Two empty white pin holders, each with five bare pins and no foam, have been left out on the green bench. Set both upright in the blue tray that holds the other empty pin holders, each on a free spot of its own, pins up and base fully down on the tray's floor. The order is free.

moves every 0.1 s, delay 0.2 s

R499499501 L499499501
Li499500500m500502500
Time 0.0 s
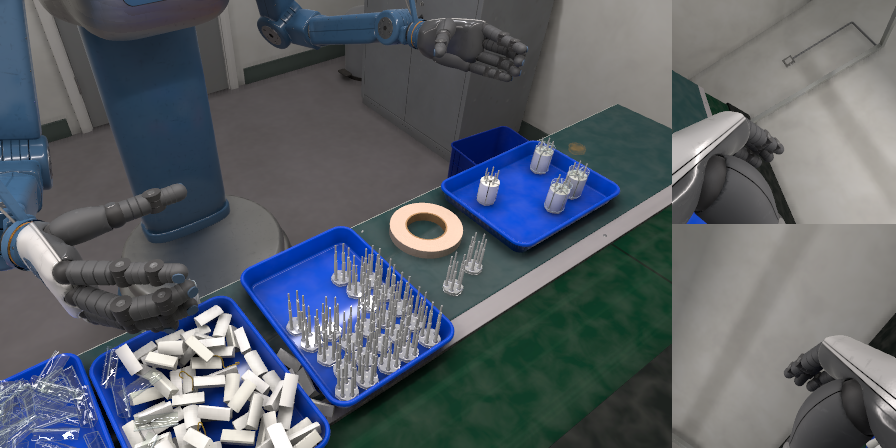C542 R452604361596488525524493403136t521485675i530648677m506649678r482650673l460647646e340654468 L570612502506489401400495494136t521515675i530352677m506351678r482350673l460353646e459647634

Li497500500m500527498r500515502l500503502
Li494500500m501563479r501559491l502531509
Li493500499m502577446r502584458l509576494
Lm503554439r503570425l510586454
Lm502522458r502530440l506554436
Lr501506471l501513452
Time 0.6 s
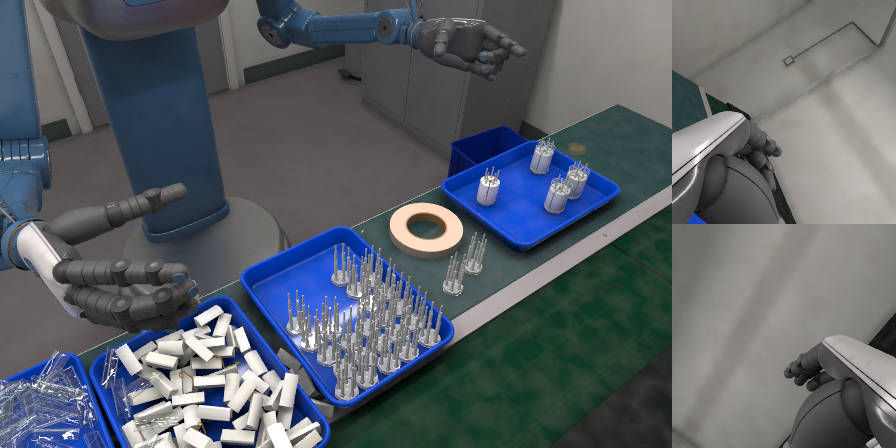C542 R452604361596488525524494403136t521485675i530648677m506649678r482650673l460647646e340654468 L570612502506489401400495494103t521516675i523355677m507428639r484428646l466413649e459647634

Lm500501491r501500495l499498479
Lm500500493r501500497l501500495
Lr500499494l501500495e505499502
Lr500500497l501500497e509495507
Lr500500497e512493511
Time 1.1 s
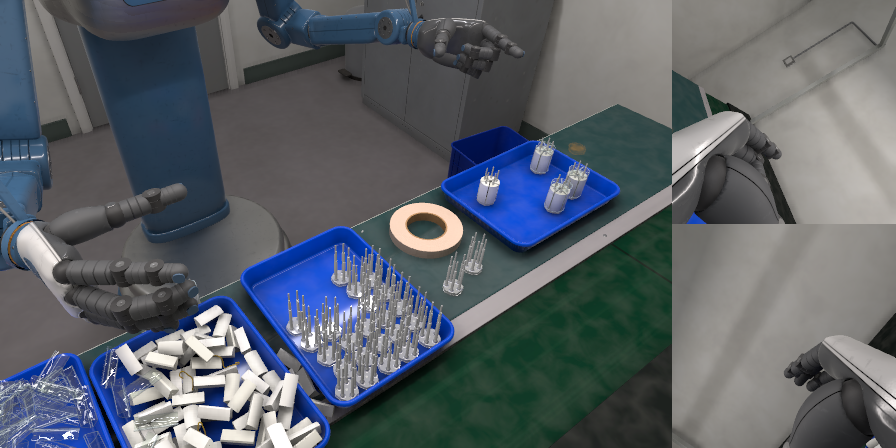C542 R452604361596488525524494403136t521485675i530648677m506649678r482650673l460647646e340654468 L570612502506489401400495494097t521516675i522357678m509438606r486443599l469446588e459647634

Lr500500498l500499500e512492511
Le512492511
Le512492510
Le512493509
Le511494508
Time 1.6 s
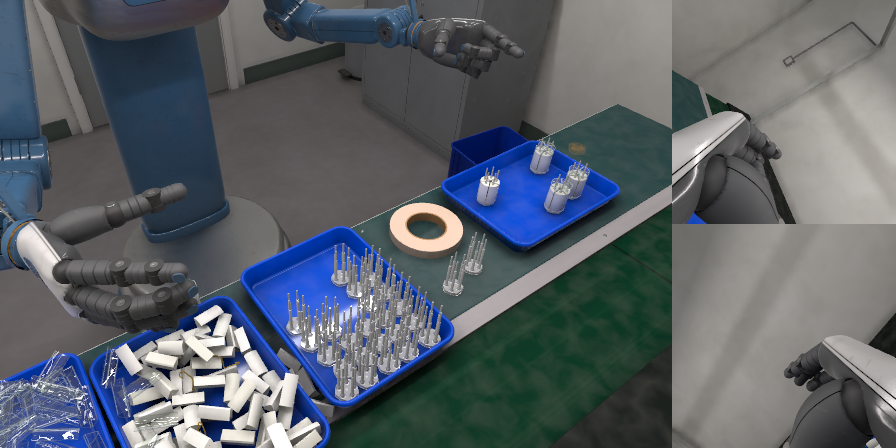C542 R452604361596488525524493403136t521485675i530648677m506649678r482650673l460647646e340654468 L570612502506489401400495494097t521516675i522357678m509438605r486443594l469444585e464644639

Le511493508
L499499499t500498500i499500500e509494505
L496503493502498501500t500495501i500503500e503503495
L493508485505496502500t500492501i500506500
L488516471508492503500t500491501i500509500
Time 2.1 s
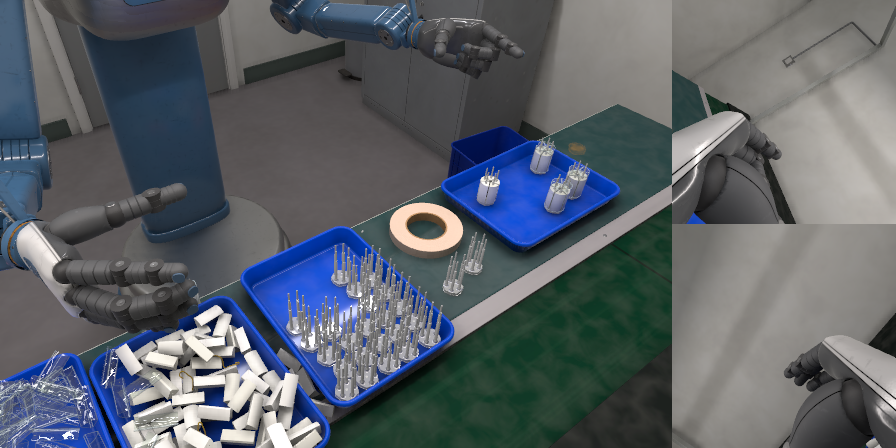C542 R452604361596488525524493403136t521485675i530648677m506649678r482650673l460647646e340654468 L570612502506490401400495494095t522514675i521357678m509438605r486443594l469444585e468640644

L484522460511490503500t500490501i500510500
L480526452513488504500t500490500i500510500e472534431
L480527451514488505500t500489500i500510500e486525438
L481527452514488505500t500489500i500510500e501518446
L482527452514488506500t500490500i500511500e514514451
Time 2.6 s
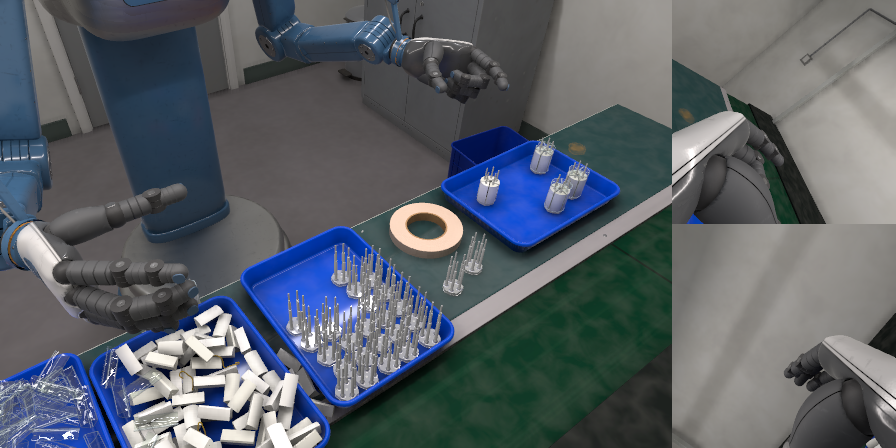C542 R452604361596488525524494403136t521485675i530648677m506649678r482650673l460647646e340654467 L564623484522507403403492477072t522499677i522373678m509438605r486443594l469444585e459652623

L482526452514488505500t500489500i500511500e525511452
L482526451514488505500t500490500i500511500e534507450
L483528451514489505500t500490500i500505500e540504447
L483527450514489506500t500491500i500505500e544500442
L484528450514489506500t500495499i500508499m500500499r500500499l501500499e545496437
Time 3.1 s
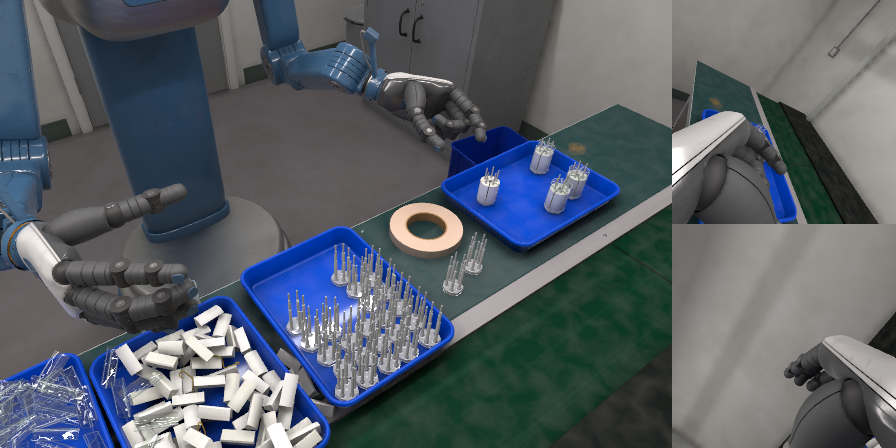C542 R452604361596488525524494403136t521485675i530648677m506649678r482650673l460647646e340654468 L556638461541531414411492455047t522482677i522390678m509438605r486443594l469444585e463659598

L484527450514489506500t500502500i500502500m500500501r500500501l501500500e544491433
L485526454514490506500t499500500m500500501r500500501e538488434
L487523460513491505500t500498500m500500501r500500501e530486438
L491517471510494504500t500496500e516489453
L495511482506497504500r500500499e505493469
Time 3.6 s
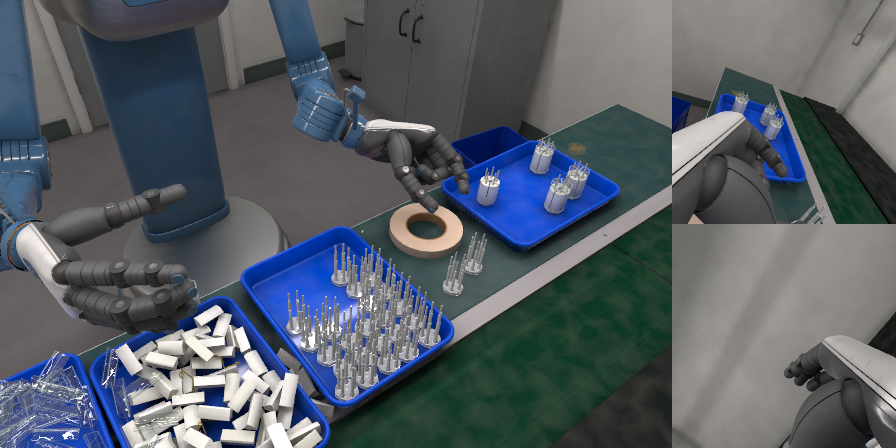C542 R452604361596488525524494403136t521485675i530648677m506649678r482650673l460647646e340654468 L549653437554552433423498436040t521477677i522393678m509438606r486443594l470444585e482657568

L498505493503499503500
hold
hold
hold
hold
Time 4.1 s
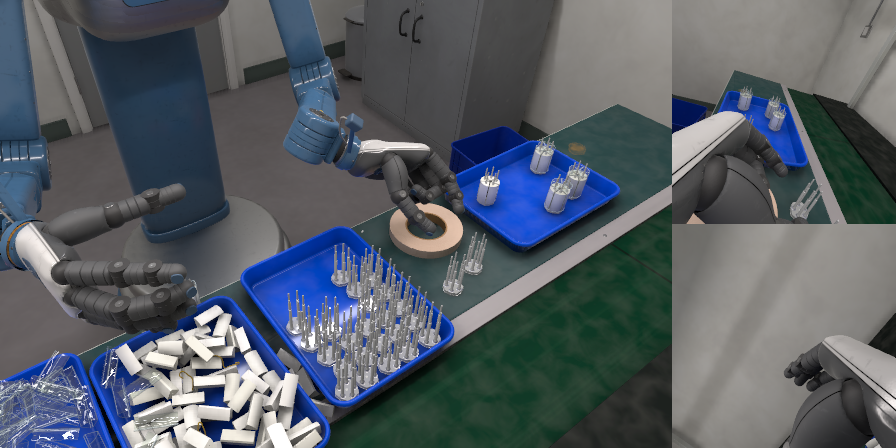C542 R452604361596488525524494403136t521485675i530648677m506649678r482650673l460647646e339654468 L547657431556558440427500432037t522474677i522393678m509438606r486443594l470444585e486654554

hold
hold
hold
L500499502
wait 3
L507502499t500496500i500504500
L515505497500501500500t500495500i500506500
L524509494500502500500t500495500
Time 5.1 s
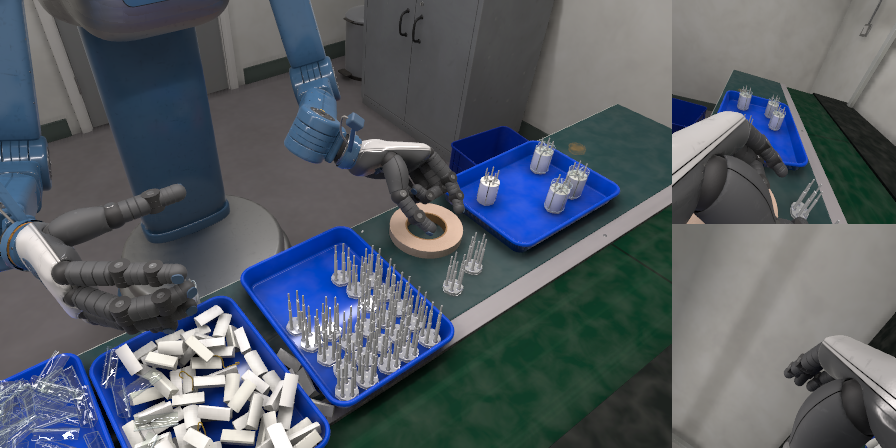C542 R452604361596488525524494403136t521485675i530648677m506649678r482650673l460647646e340654468 L547657431555558440426500432037t522474677i522393678m509438606r486443594l470444585e486654554

L528511492500502500500t499496500i499506500
L526511490t499496500i499505500e514493493
L520510489t500496500
L513507489500501500500i500505499m500500499l500500499
L509505492t501490498i501512497m500500496r500499497l500500497
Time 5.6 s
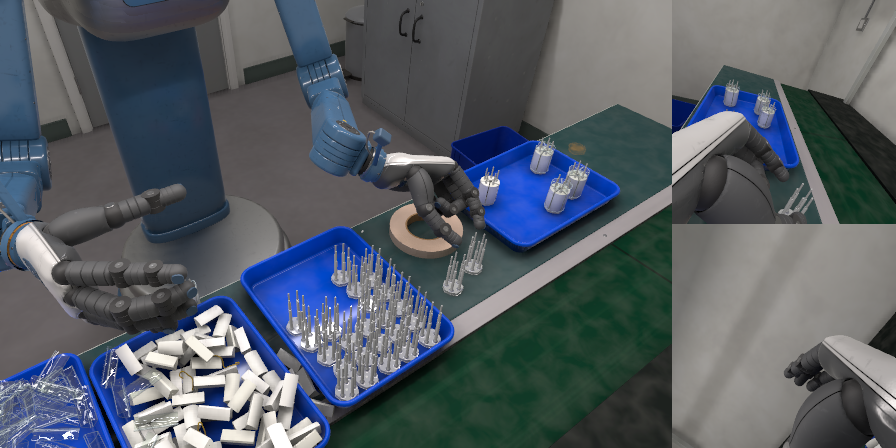C542 R452604361596488525524494403136t521485675i530648677m506649678r482650673l460647646e339654468 L558663426554558439425500434026t521467677i521401678m509439606r486443594l470444585e490652553

L504502496t500500499i500501500m500499500r499500500l500501500
Lt500501501r500500501l500500501
Lt499504501m500500503
Lm500500501
hold
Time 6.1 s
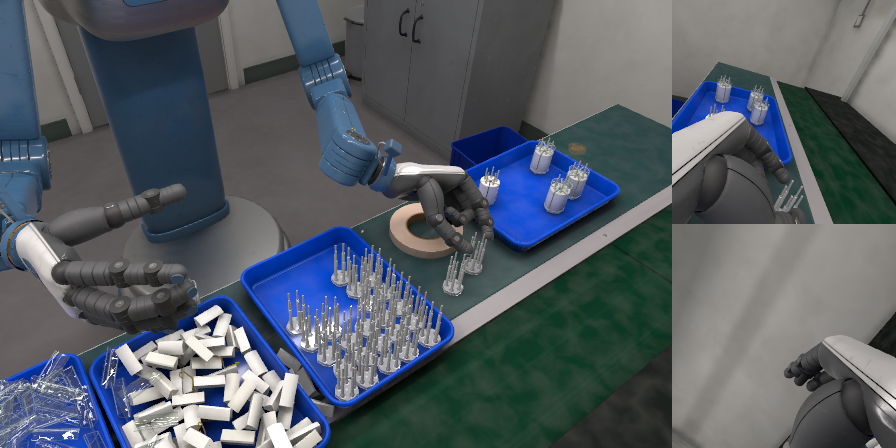C542 R452604361596488525524494403136t521485675i530648677m506649678r482650673l460647646e339654468 L562665423553558439425500434022t521464677i522404678m509438605r486443593l469445585e492651550

Lt500498500i500502500
L499499502t500494499i500506499m500500498r500500499l501500499
Lt500499500i500502500m499500500r499500500l501500500
Lt500497500i500504500m500500501r500500501
Lt500497500i500504500r500500501
Li500505500
Lt500496500i500505500
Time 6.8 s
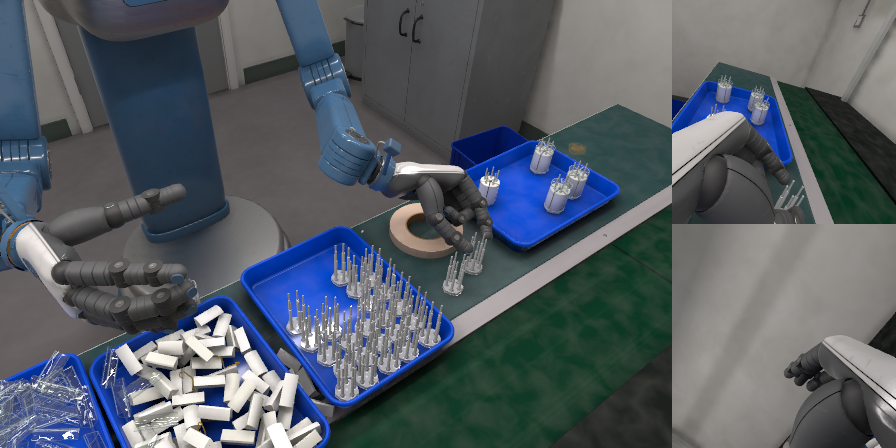C542 R452604361596488525524494403136t521485675i530648677m506649678r482650673l460647646e339654468 L561665424553558439424500434018t521461676i522406678m509439605r486443594l470444585e492651550

Li500505500
Lt500497501i500506500
Lt500497500i501506500
Lt500496500i501506500
Lt500495500i501506500
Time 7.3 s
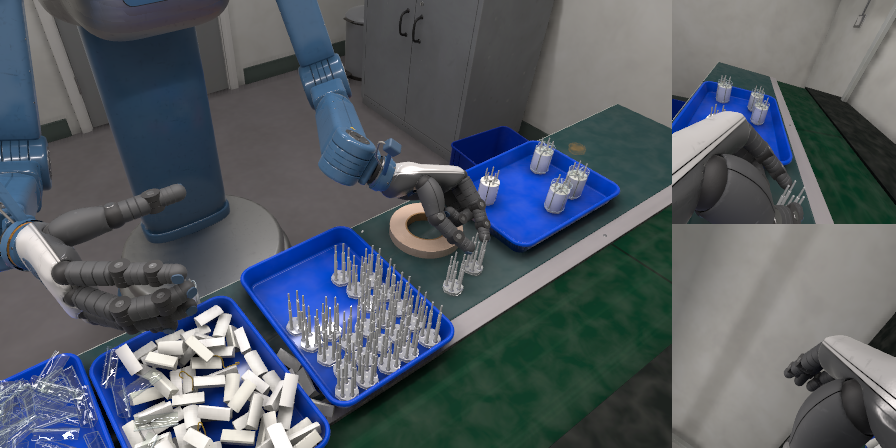C542 R452604361596488525524494403136t521485675i530648677m506649678r482650673l460647646e340654468 L561665424553558439424500434008t521456677i522414678m509438606r486443594l470444585e492651550

Lt500499500i500502500
Lt500496499i500505498m500500499r500500498l500500499
Lt500492497i501509496m500501495r500500496l500500496
Lt501488496i502511496r500500496l501500496
L500495501m500500495r500500496l501499496
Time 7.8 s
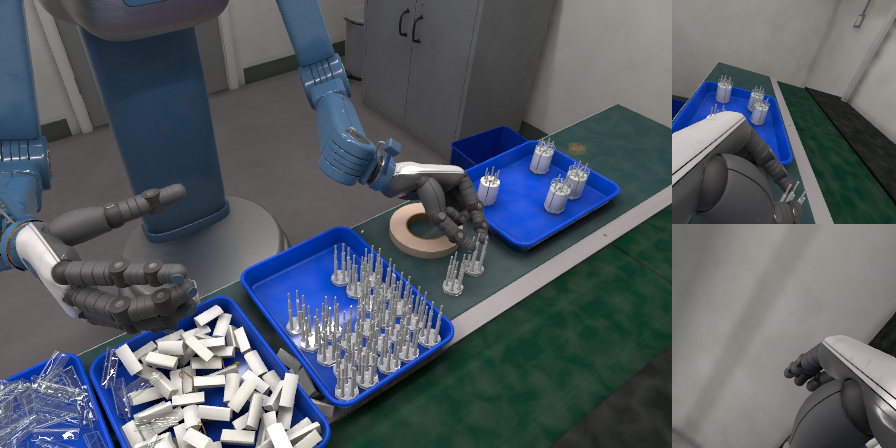C542 R452604361596488525524494403136t521485675i530648677m506649678r482650673l460647646e340654468 L561665424553558439424500434004t521454677i523419679m509438606r486443594l470444585e492651550

L500487501t501488497i502510497m500500495r500500496l501499496
L500480501t501489497r500500496
L500480501i501511496m500500496r500499496l500499497
L500486501m500500496r500499496l500499497
L500493501
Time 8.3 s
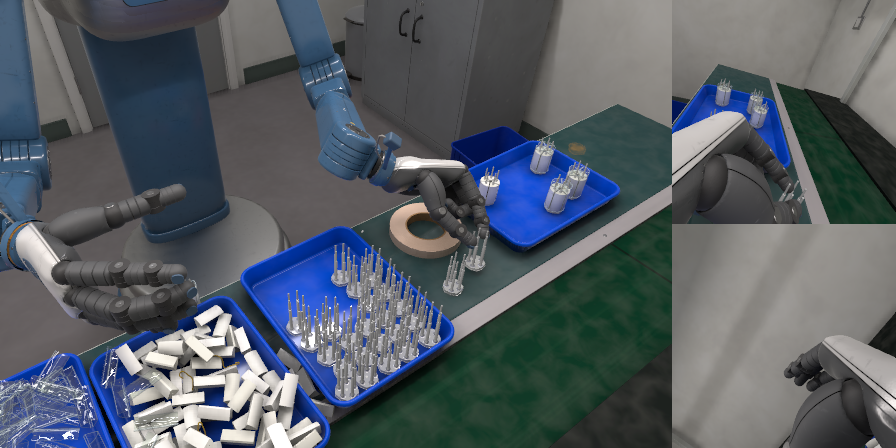C542 R452604361596488525524494403136t521485675i530648677m506649678r482650673l460647646e339654468 L561661424553558439424500434001t521452676i523420678m509439597r486443587l470443578e492651549

Li502511497m500500496r499499496l500499497
L500499501499500500500
Lm500499497r500498497l500499498
L500497501
L500489501m500498498r500498499l500499499e505497495
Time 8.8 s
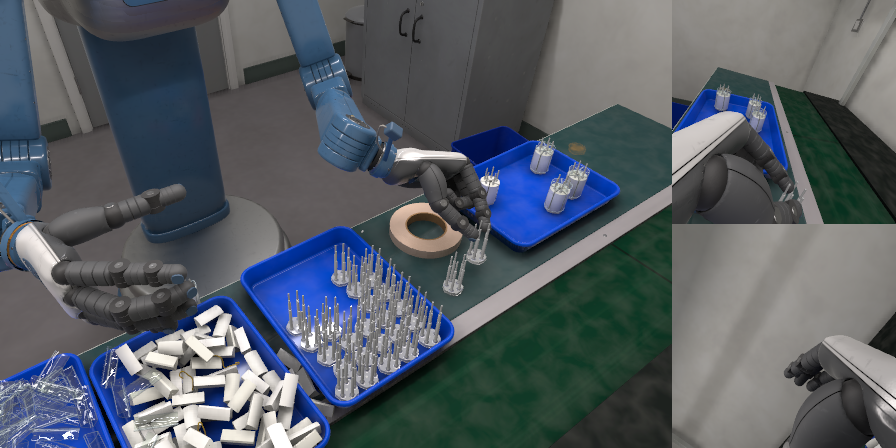C542 R452604361596488525524494403136t521485675i530648677m506649678r482650673l460647646e340654468 L561658423553558439424500434001t521452676i523420678m509438592r486442581l469441574e492651549

L500478501e507496493
L500462501e508494488
L497451501e507492483
L486447498e504492480
L474454495500502500500e499493480
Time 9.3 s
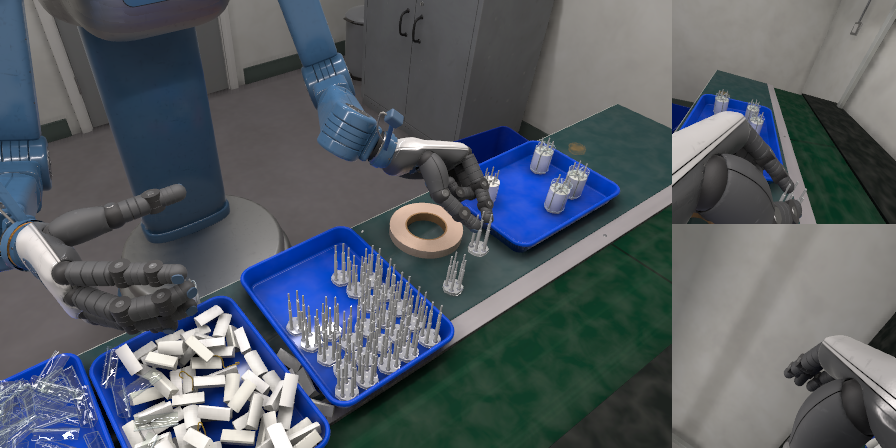C542 R452604361596488525524494403136t521485675i530648677m506649678r482650673l460647646e339654468 L561650424553558439425500434003t521452676i523420678m509436590r486440580l469440572e494650547

L468470493500509500500e498499494
L468485493500515500500e501503511
L463499494500519500500e504505522
L454504491499520500500e508504523
L448508490499520500500e505504521
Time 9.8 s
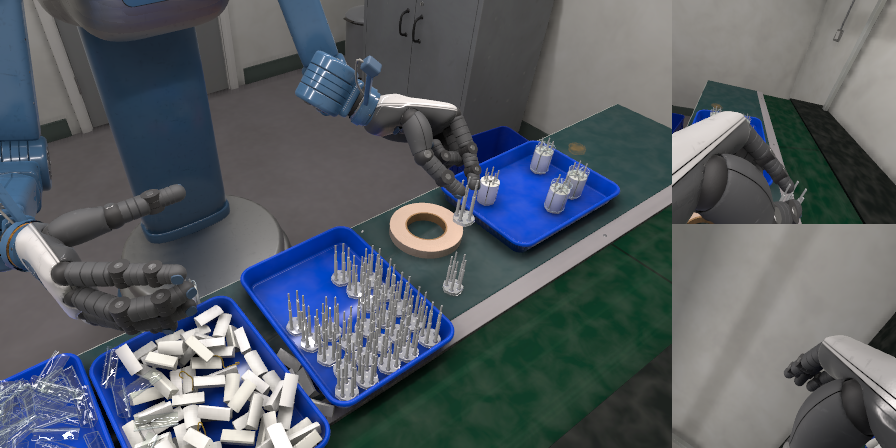C542 R452605361596488525524494403136t521485675i530648677m506649678r482650673l460647646e340654468 L549632421546559434418500443003t521452676i523420678m509436590r486440580l469440572e495648544

L445509488499520500500e501505518
L445509488500520500500e498505516
L445510488500521500500e498504515
L445509488499521500500e500503513
L445509488499521501500e501502511
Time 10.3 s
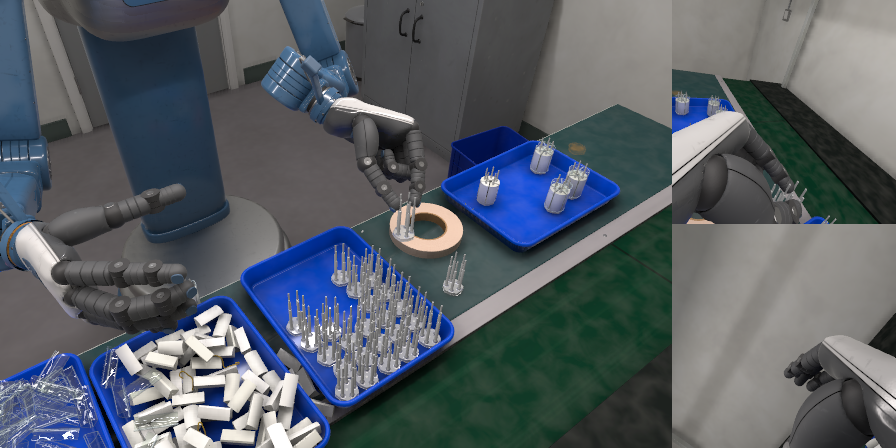C542 R452604361596488525524494403136t521485675i530648677m506649678r482650673l460647646e340654468 L523635415523559422404500472003t521452676i523420678m509436590r486440580l469440572e496651553

L445509488499520501500e502501508
L447508488500520500500e504499506
L451509489500521500500t502489497m500500499r499499499e508498505
L456511490500520501500e510497506
L464519492499515501500e505499506
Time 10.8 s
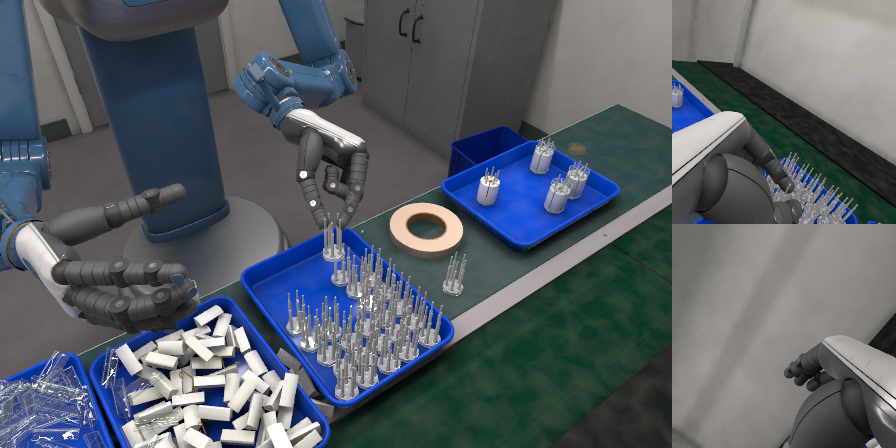C542 R452604361596488525524494403136t521485675i530648677m506649678r482650673l460647646e340654468 L495640408497558419400500504003t521452676i523420678m509436590r486440580l469440572e496652557

L472527494499509501500e498502507
L483537498e494505510
L493539500e494505512
L499535502
L500525502
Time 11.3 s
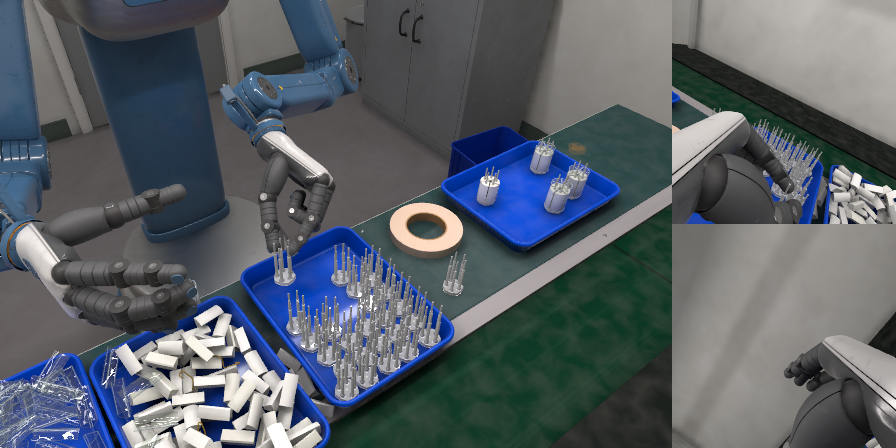C542 R452604361596488525524494403136t521485675i530648677m506649678r482650673l460647646e340654468 L478651403480558421403500525003t522452676i523420678m509436589r485439579l468440572e496652560

L500515502500501500500
L500511502
L500508501
L500506501
L500503501
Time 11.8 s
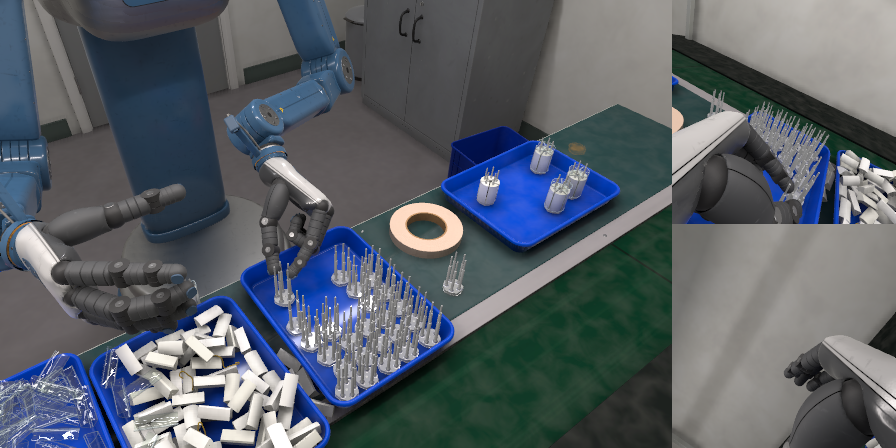C542 R452604361596488525524494403136t521485675i530648677m506649678r482650673l460647646e340654468 L477663404479558421403500526003t522452676i523420678m509436589r485439579l468440572e494653564

hold
hold
Lt501495499i501506498
Lt499500500i500501500
Lt500501500i500499500
hold
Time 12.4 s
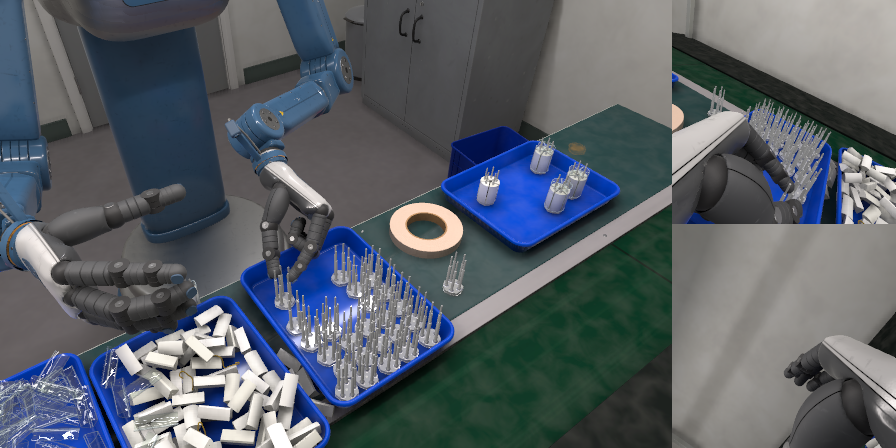C542 R452604361596488525524494403136t521485675i530648677m506649678r482650673l460647646e340654468 L477664404479558422403500526003t522452676i523420678m509436589r485439579l468440572e493654565

Lt500500499i500499500
Lt500501500i500499500
Lt500505500i499494500m500500501r500500501l500500501
L500499501t499509500i498487499m500500503r500501502l500500504
Li498489499m500502510r500503509l501503507
Lt500503500i499494500m500501506r500502506l502504508
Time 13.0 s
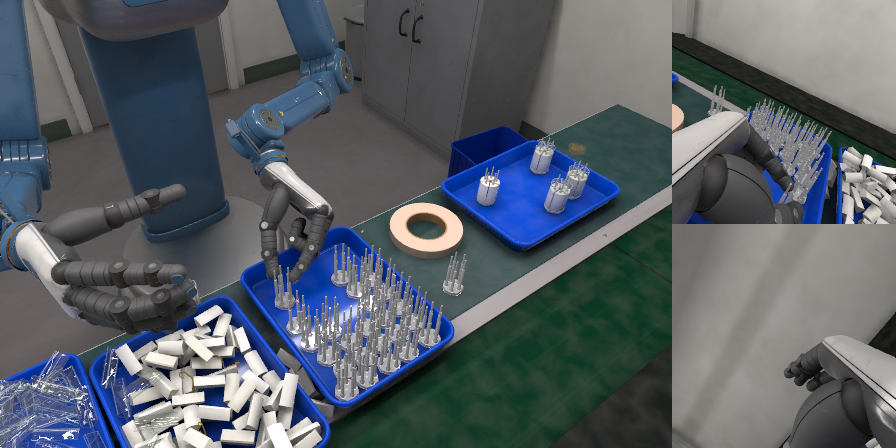C542 R452604361596488525524494403136t521485675i530648677m506649678r482650673l460647646e340654468 L477665404479558422403500526008t522456676i523417679m509436589r485439579l468440572e493654565

Lt500499500m499501509r501504506l501503506
Lt500497500i500501500m499501508r501502505l501500502
Ll501500503
Lm500500503r500500503
Lm500499502r499499502
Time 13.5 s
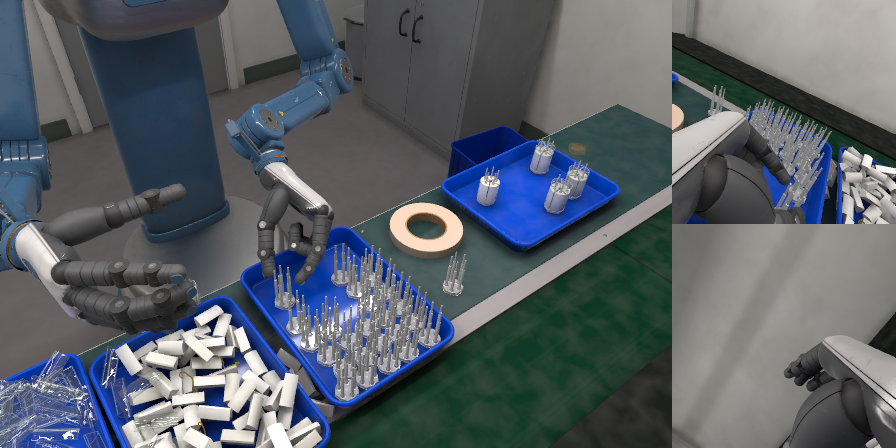C542 R452604361596488525524494403136t521485675i530648677m506649678r482650673l460647646e340654468 L477665404479558422403500526018t522461676i522406678m509438601r486444589l469444582e493654565

Lr499499502l500501501
hold
L500497501t500503500i500498500l500500501
L500491501t500507500i500494500
L501481502t500510500i500491500e505497494
L505468503t500511500i499489500e511494492
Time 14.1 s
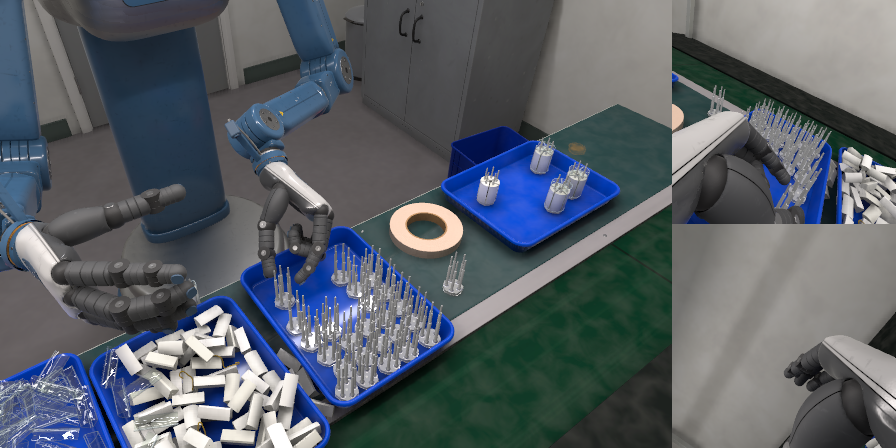C542 R452604361596488525524494403136t521485675i530648677m506649678r482650673l460647646e340654468 L477664404479558422403500526018t521461676i522406678m509438605r486443593l469445585e493654565

L512459505t500508500i499492500e517492492
L527465509e525490501
L541478514500501500500e533488512
L551494517e537486523
L553501518499502500500e536485528
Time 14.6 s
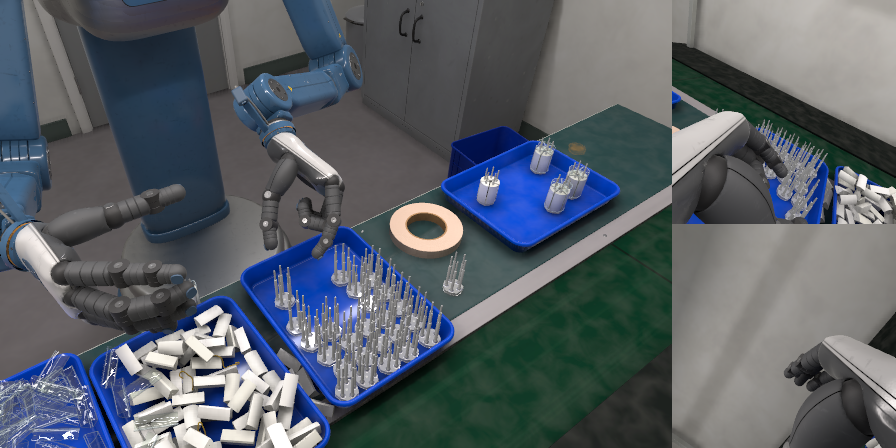C542 R452604361596488525524494403136t521485675i530648677m506649678r482650673l460647646e340654468 L484650406479558422403500526037t521474676i521393678m509438605r486443594l469444585e499651563

L553505518e533483529
L553506518e532482528
L552506518e530481527
R500499501 L552506518500501500500
L552505518
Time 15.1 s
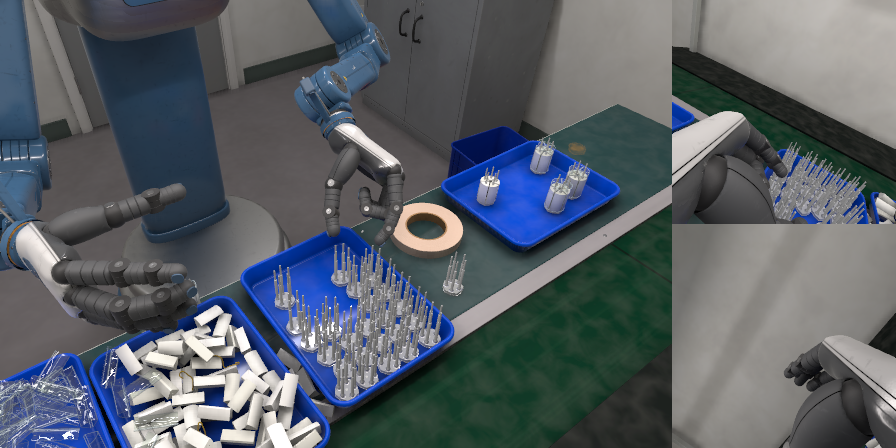C542 R452604361596488525524493403136t521485675i530648677m506649678r482650673l460647646e340654468 L510651414477558422404500528037t521474676i521393678m509438605r486443594l469444585e516643576

L552506518500501500500e526478524
L552506518e526477522
L552505518e524477520
L547505516500500500500e520480517
L540503514500501500500
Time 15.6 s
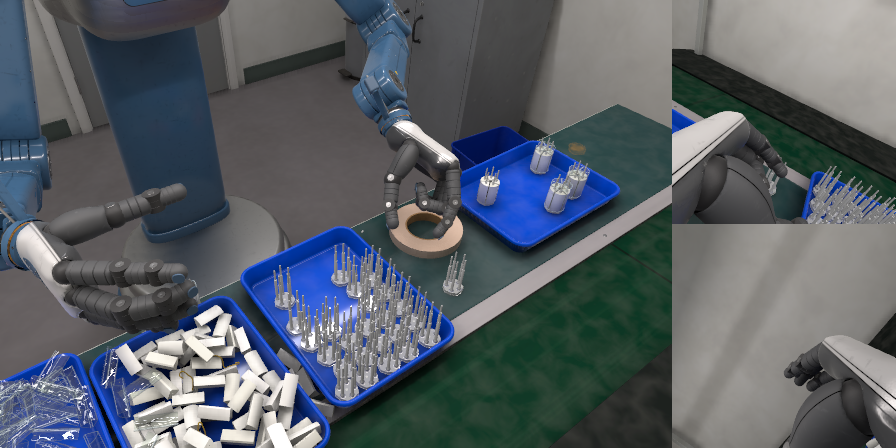C542 R452604361596488525524494403136t521485675i530648677m506649678r482650673l460647646e340654468 L536655422476558422405500530037t521474676i521393678m509438605r486443594l469444585e530633589

L528502510
L518501507
L507500503
hold
hold
